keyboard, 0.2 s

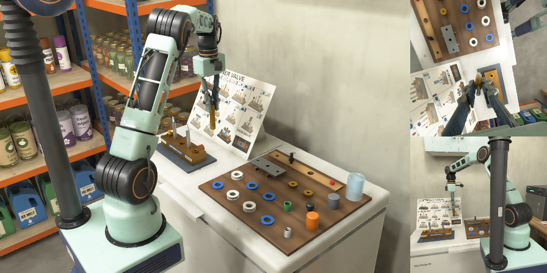R -12 542 1268, 0 100 -1, -81 0 -59, 19. Base. Camera 784, -3 46 89, 100 7 0

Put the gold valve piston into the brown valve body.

> a39 r14 w24 x19
